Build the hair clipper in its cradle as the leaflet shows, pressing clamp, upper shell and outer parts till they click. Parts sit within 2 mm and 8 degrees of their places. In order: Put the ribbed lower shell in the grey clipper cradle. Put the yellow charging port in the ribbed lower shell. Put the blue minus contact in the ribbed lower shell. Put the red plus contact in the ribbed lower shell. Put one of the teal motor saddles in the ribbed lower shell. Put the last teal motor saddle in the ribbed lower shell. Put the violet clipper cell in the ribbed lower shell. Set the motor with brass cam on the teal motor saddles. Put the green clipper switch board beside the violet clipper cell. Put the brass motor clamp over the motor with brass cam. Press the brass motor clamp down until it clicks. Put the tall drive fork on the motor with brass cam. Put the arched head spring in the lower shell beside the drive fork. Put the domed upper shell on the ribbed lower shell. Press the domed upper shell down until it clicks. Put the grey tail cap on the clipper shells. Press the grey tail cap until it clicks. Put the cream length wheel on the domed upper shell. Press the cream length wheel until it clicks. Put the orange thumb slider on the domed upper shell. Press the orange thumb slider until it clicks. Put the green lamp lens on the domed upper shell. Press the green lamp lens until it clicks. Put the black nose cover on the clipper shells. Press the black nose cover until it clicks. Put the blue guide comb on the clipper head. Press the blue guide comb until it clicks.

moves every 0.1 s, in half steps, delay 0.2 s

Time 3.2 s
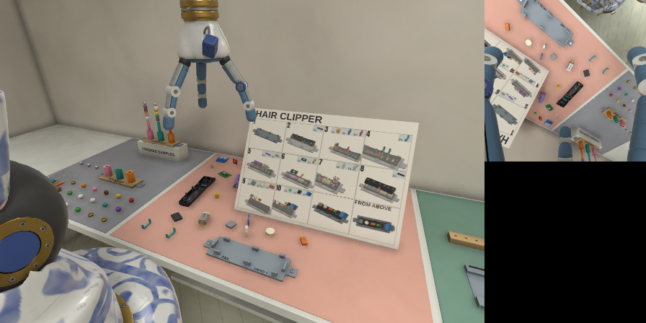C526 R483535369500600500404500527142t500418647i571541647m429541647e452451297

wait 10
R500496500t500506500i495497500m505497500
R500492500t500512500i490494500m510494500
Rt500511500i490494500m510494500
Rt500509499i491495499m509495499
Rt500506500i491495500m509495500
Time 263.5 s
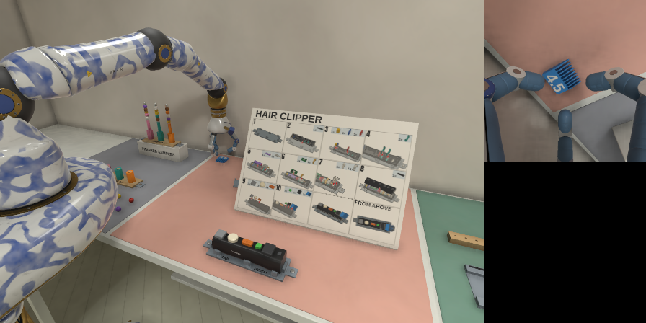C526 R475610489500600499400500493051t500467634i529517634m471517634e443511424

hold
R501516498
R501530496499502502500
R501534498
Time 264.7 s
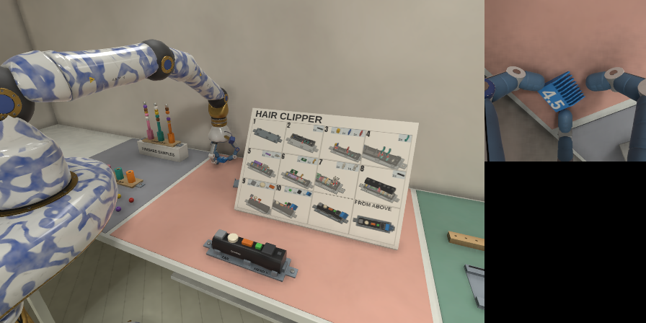C526 R475618489500600500400500494051t500467634i529517634m471517634e444517425

Rt500503499i497498499m503498499
Rt500502499i498499499m501499499
Rt500499500i498499499m500500499
Rt500501499i495497498m503498498
Rt500502498i494497497m504498497
R501498498t500503498i496498498m504498498
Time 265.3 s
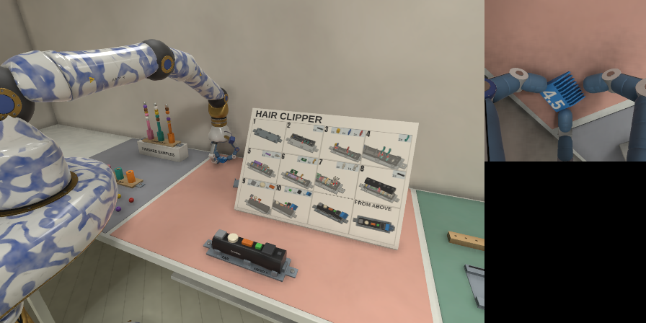C526 R475618489500600500400500494045t500470633i526515633m473515633e444517425

R500492500i498499499
R500482494500506500500i499499500m503496499
R495470482500518500500
R493462462500534500500
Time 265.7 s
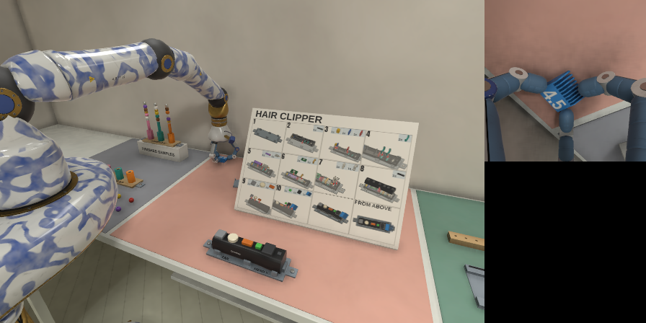C526 R475617489500600500400500494040t500469632i521512630m475516632e444516425

R491460443500554500500
R489464429499568502500e483408480
R489470423497574501500e478416478
R488472419497578501500e478424476
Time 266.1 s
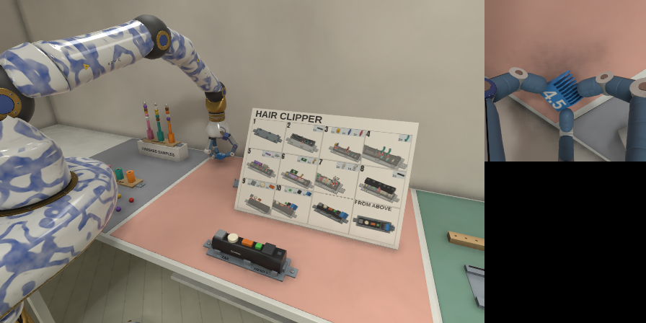C526 R474610482500600501402500519040t500469632i520511630m475516632e444501421

R489474417499580502500
R490476419499578502500
R493478418497578501500t500503499m502495498
R496480419497580501500
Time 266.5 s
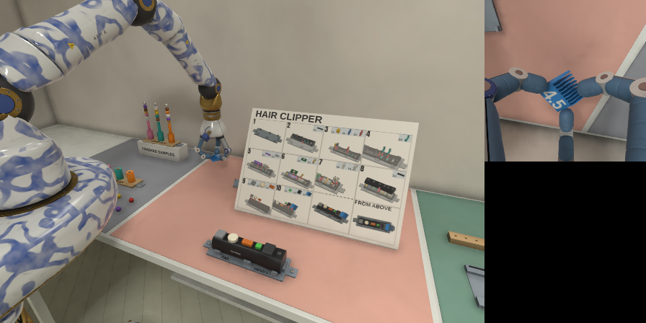C526 R472605467500600501422500563040t500469632i520511630m475516632e439484416

R498482420497578501500
R500484420497578501500
R501486418499578502500
R505488420500578500500
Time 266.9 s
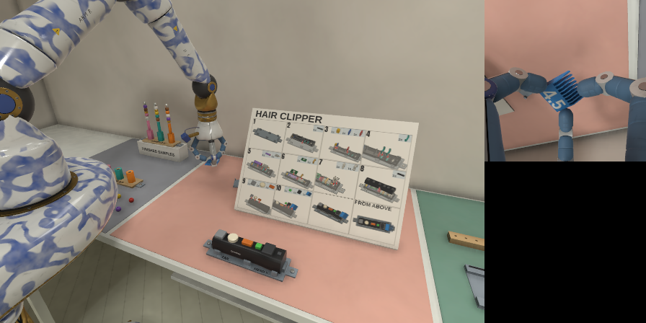C526 R470600447500600501477499597040t500469632i520511630m475516632e435473410

R508490421498578499500
R512494422497578501500
R516494423499576502500
R523496421499576502500
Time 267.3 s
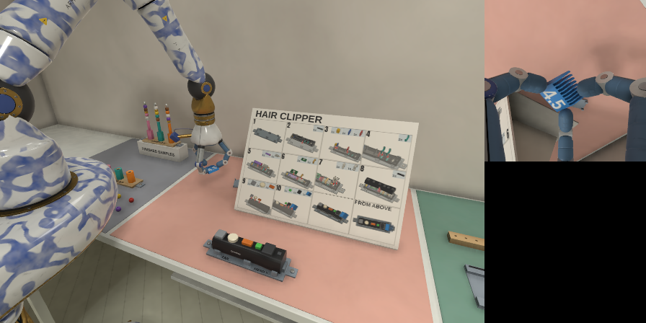C526 R471597430501600501536499593040t500469632i520511630m475515632e433467405

R527498422500576500500e508494488
R531500422498578499500e512500489
R538500422497578501500e521504488
R544502422499578502500e527508488
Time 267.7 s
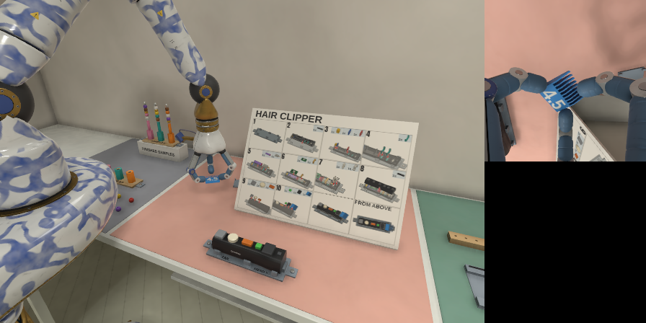C526 R476597413500600501581499559040t500469632i520511630m475515632e435464401

R548504421500578500500
R552506422498576499500
R556506421498578499500
R559506420500578500500
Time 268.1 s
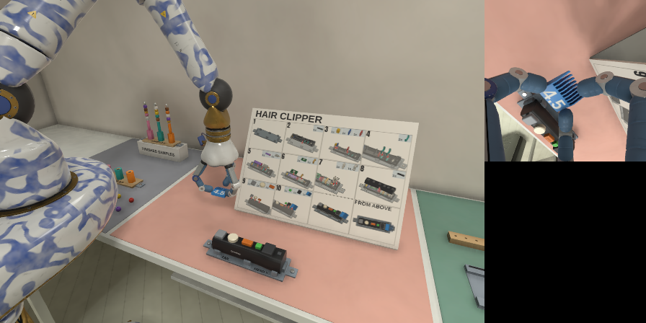C526 R483597398500600500599500510040t500469632i520511630m475515632e441466397

R561506421501578498500
R563508421499576497500
R563508421498576499500
R563508421500576500500
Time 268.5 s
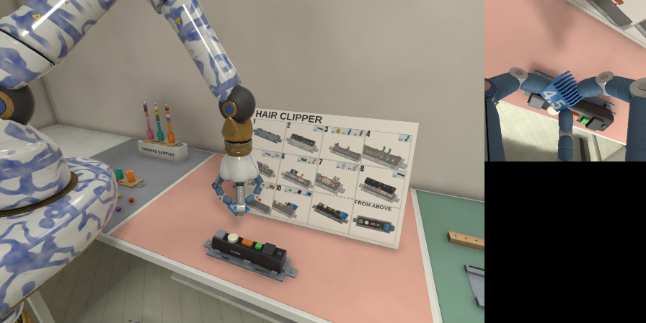C526 R497598379500600500585500447040t500469632i520511630m475515632e450471395

R563510421501576498500
R558512430501568498500
R550512440500558500500e538548485
R537516455500542500500e531542489
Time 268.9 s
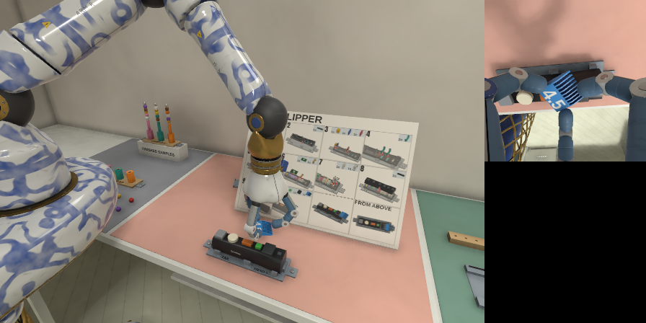C526 R509600364499600500549500413040t500469632i520511630m475515632e460480391

R524522472499528497500
R511518485499514497500
R504508495
hold
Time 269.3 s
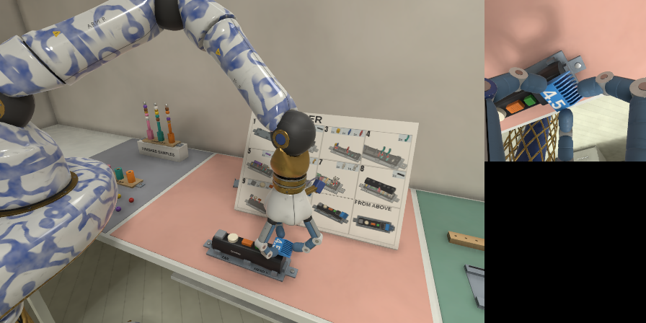C526 R519604352499600500510500401040t500469632i520511630m475515632e468490388

R500500500500500500500
hold
hold
R500500500497502501500
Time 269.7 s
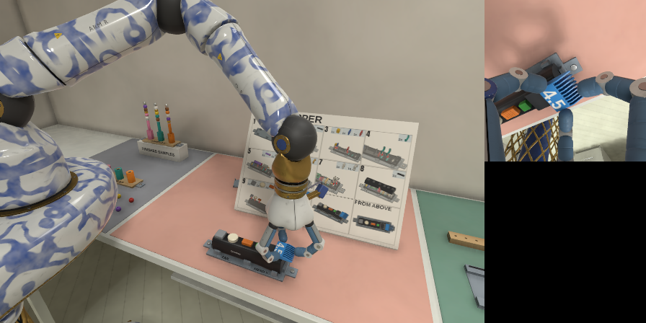C526 R519605352500600500508500400040t500469632i520511630m475515632e468491388

R502502501495506503500
R502504501
R499506502
R499506502
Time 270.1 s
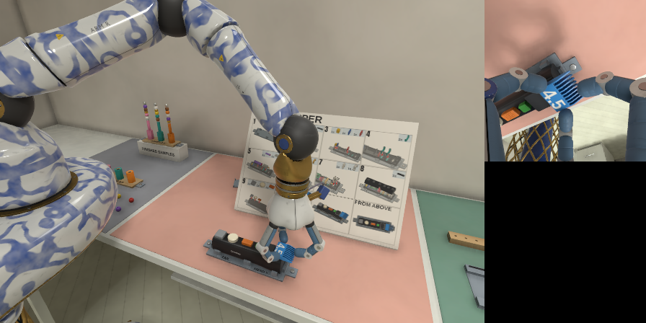C526 R520606351499600498506498400040t500469632i520511630m475515632e468492389

R500504500
R500502500
R500502500
R500504500
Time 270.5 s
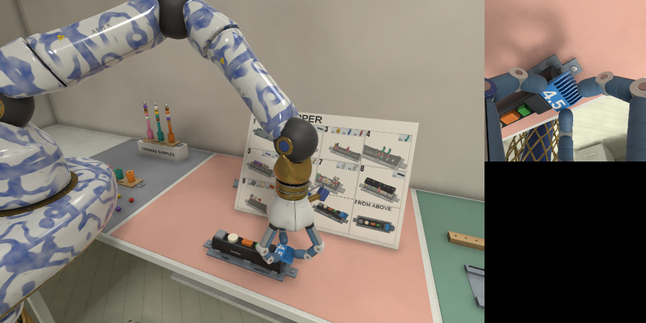C526 R520607352499600498506498400040t500469632i520511630m475515632e469493389

R500506500
R500504500
hold
hold
Rt500501500m502497499
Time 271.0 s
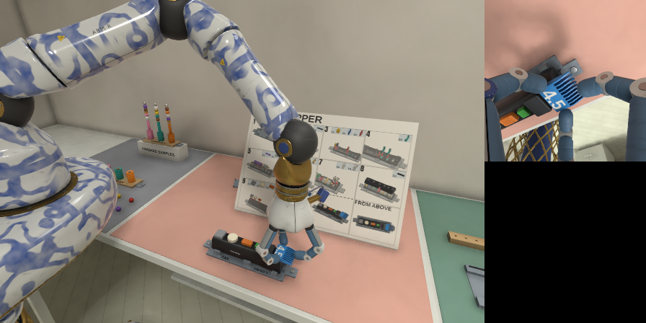C526 R520607352499600498506498400040t500469632i520511630m474516632e469493389

Rt500500501m501500500
Rt500499501i501501500m499501500
Rt500499501i502501500m498501501
Rt500498503i503501500m497501502
Rt500498503i502501500m498501502
Rt500499500i503502500
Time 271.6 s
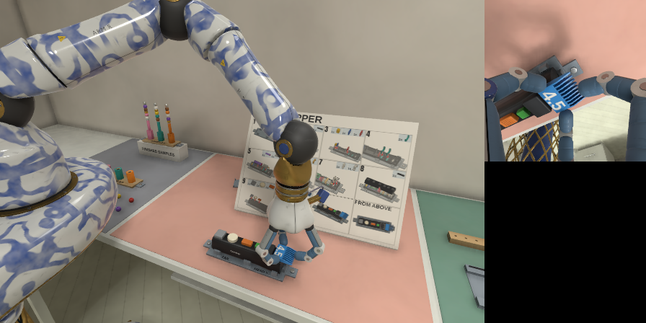C526 R520608352499600498506498400041t500469633i521512630m474516632e469493389

Rt500500499i505504503
R500488500i505503504m499500501
R500470500i504503503m499500500
R500468500t500499500
R500484500
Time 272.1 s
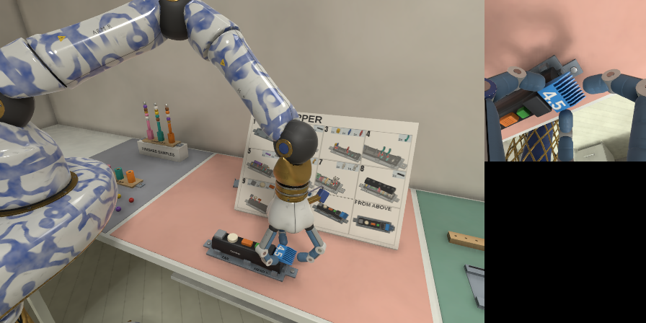C526 R520607352499600498506498400048t500467634i527515633m472517634e469493389

hold
hold
R497500501t500506498i496497498m504497498
R496500501
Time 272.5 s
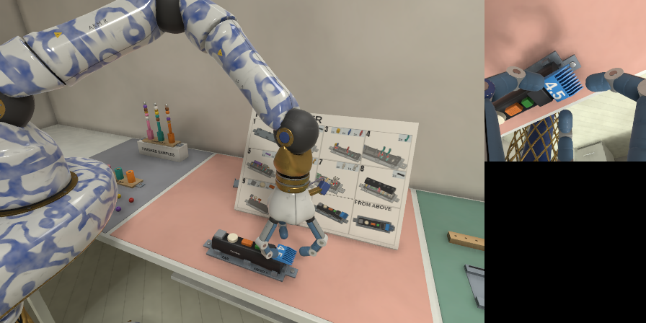C526 R520603352499600498506498400051t500466634i528517634m471517634e467490390

R495502503i496498499
R495502503503500499500t500501500i496498500m505497500
R497502501i496498500
R497502501t500502500i496497500m504498500
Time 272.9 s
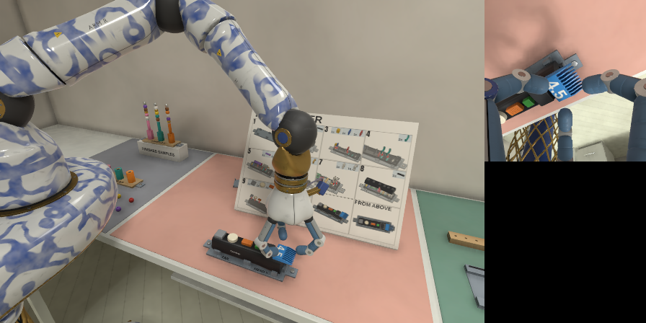C526 R519603352499600498506498400041t500472632i524514632m475514632e467490390

R497502503t500506500i496497500m505498500
R495502503t500505500i496497500m504498500
R496502501503500499500t500504500i496498500m504497500
R496502501t500503500i496498500m504497500
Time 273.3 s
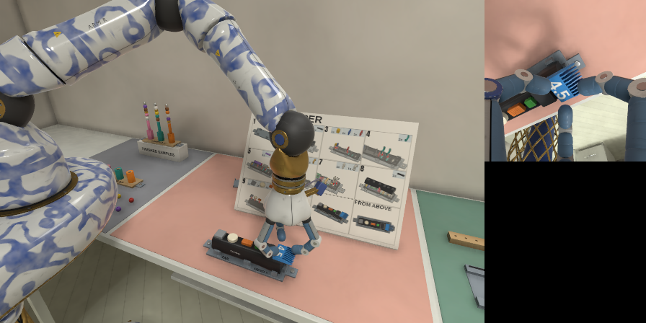C526 R518604353499600499506499400031t500476633i520511633m480512633e467489389

R496502501t500504500i496498500m504497500
R497502503t500504500i496498500m505498500
R497502503t500504500i496498500m505498500
R495502503t500504500i496498500m505498500
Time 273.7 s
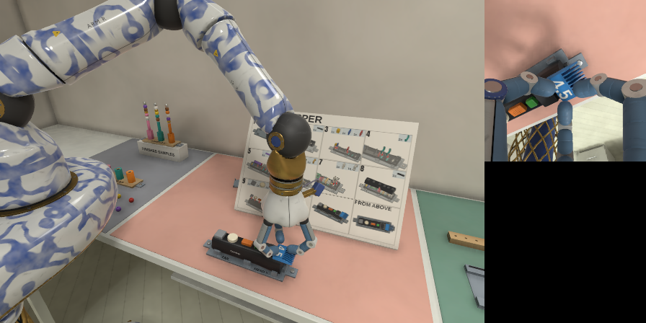C526 R517604353500600500506500400022t500479633i516509633m484509633e467489389

R495502503t500504500i496497500m504497500
R497504501t500505500i496497500m504497500
R497508501t500505500i496497500m504497500
R498512499t500505500i495498500m505497500
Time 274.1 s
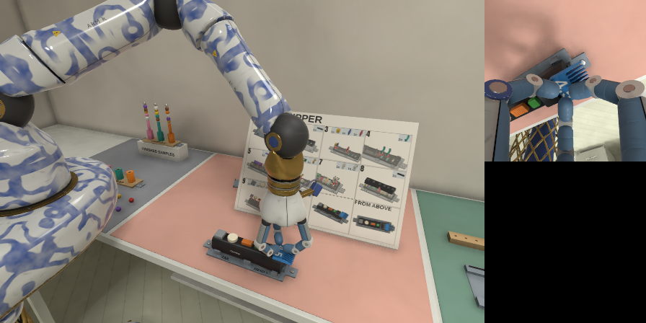C526 R516605353500600500506500400010t500485633i511506633m490506633e467489389

R500514500t500505500i495498500m505497500
R500518500t500505500i496498500
R499524502t500505500
R499532502t500501499i499500499m501500499
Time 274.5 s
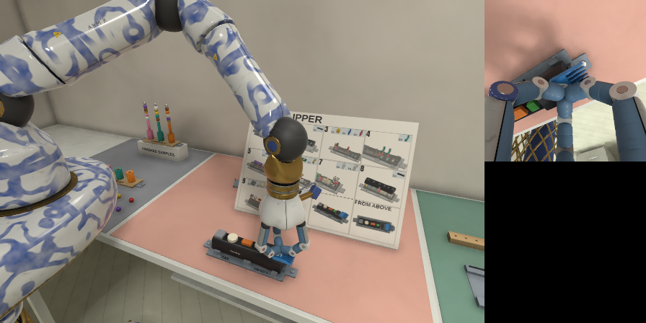C526 R516607353500600500506500400000t500491633i507503633m494503633e467490389

R499534502t500511492i485491487m516492487
R499534502t500521482i473485470m527485470
Rt500526476i468482459m531482459
R499530502t500525477i469483460
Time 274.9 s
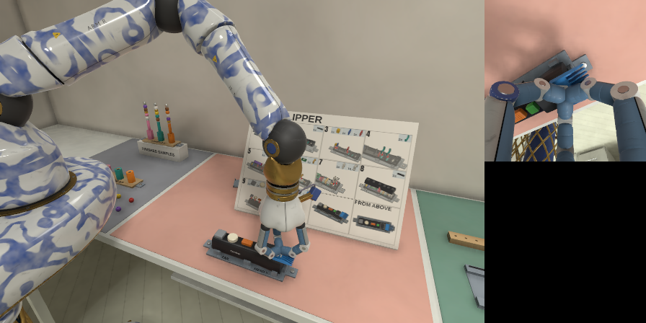C526 R516608353500600500506500400000t500493630i506503630m495503630e468490389

Rm531482460
Rt500499503i500500503m500500503
R499528502t500494503i505503503m495503503
R499514502t500489503i509506503m490506503
R499494502t500481504i514509503m485509503
R499472502t500474505i519512504m482511504
R497452497t500475502i517510502m484510502
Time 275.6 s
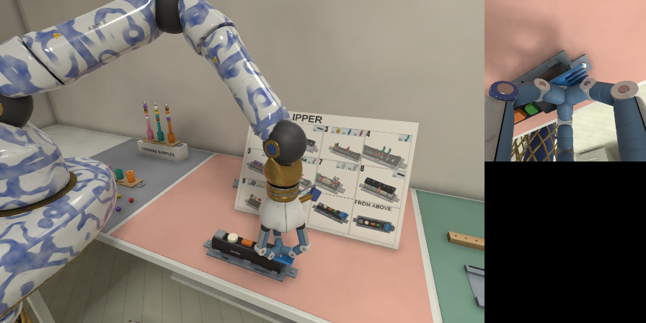C526 R516608353500600500506500400000t500492629i507503629m493504629e468490389

R495434490t500492500i509505501m491505501e478462503
R492422485t500502499i503502500m497502500e472456502
R492426485e473458498
R492432485e477464495
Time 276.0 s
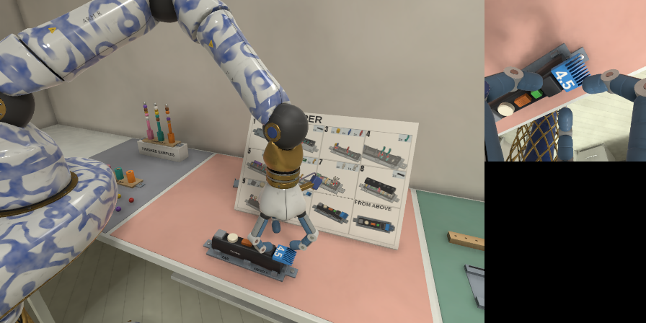C526 R516601353500600500506500400046t500465633i525515633m475514632e464484389

R495450488
R496466492t500501500
R499482496
hold
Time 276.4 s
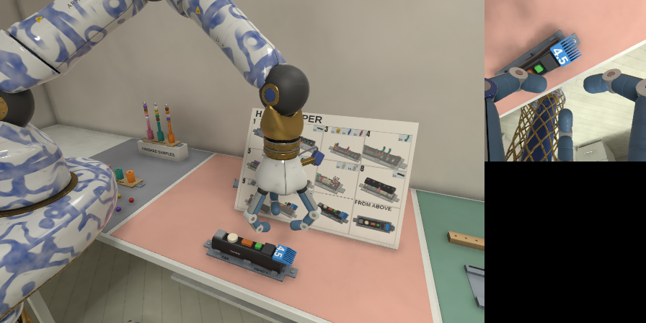C526 R514584349500600500506500400045t500469633i526515633m474515633e459476389

hold
hold
hold
hold
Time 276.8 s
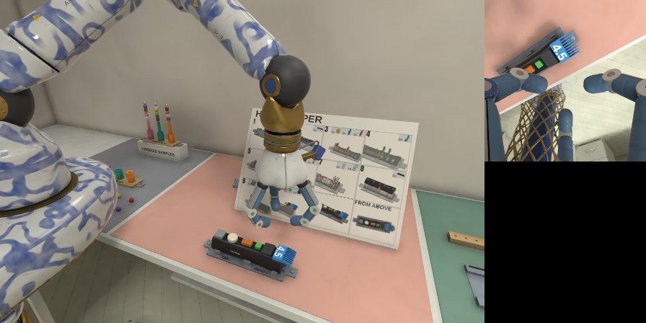C526 R514582349500600500506500400044t500470633i526515633m474515632e458475388

hold
hold
hold
hold
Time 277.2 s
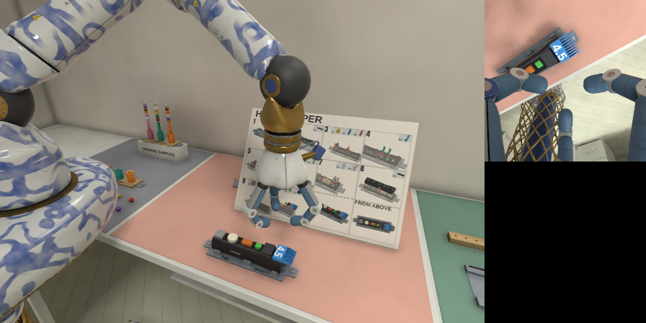C526 R514582349500600500506500400044t500470633i526515633m474515632e458475388

hold
hold
hold
hold
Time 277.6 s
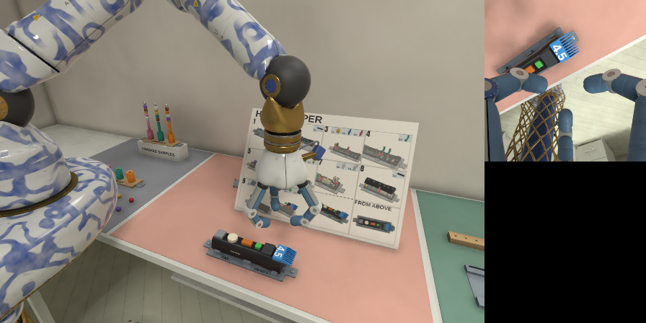C526 R514582349500600500506500400044t500470633i526515633m474515632e458475388

done
